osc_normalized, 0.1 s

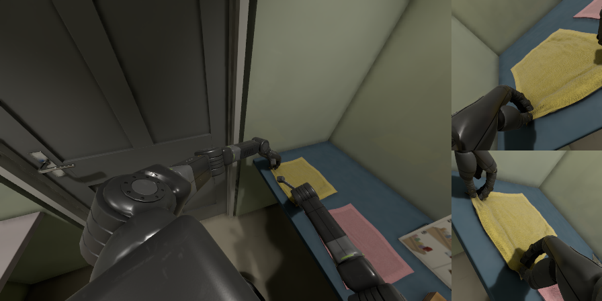R 549 104 18, 0 0 -100, 100 0 0, 2, tips 16 40 123, 23 59 125, 7 55 125, -11 43 56, -22 42 51. L 633 313 18, 1 0 -100, -93 37 -1, 0, tips 16 -48 124, 25 -63 126, 6 -64 125, -10 -41 58, -21 -40 53. Base. Head 48 43. Camera 49 64 689, 49 55 -68, 74 -67 0

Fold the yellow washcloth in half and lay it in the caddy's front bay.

[0.013, -0.004, 0.109, -0.009, -0.014, 0.014, 1.00, 0.000, 0.000, 0.000, 0.000, 0.000, 0.000, 0.000, 0.000, 0.000, 0.000, 0.000, 0.000, 0.000, 0.000, 0.000, 0.010, -0.004, 0.111, -0.010, -0.009, 0.003, 1.00, 0.000, 0.000, 0.000, 0.000, 0.000, 0.000, 0.000, 0.000, 0.000, 0.000, 0.000, 0.000, 0.000, 0.000, 0.000, 0.000, 0.000, 0.000, 0.000, 0.000]
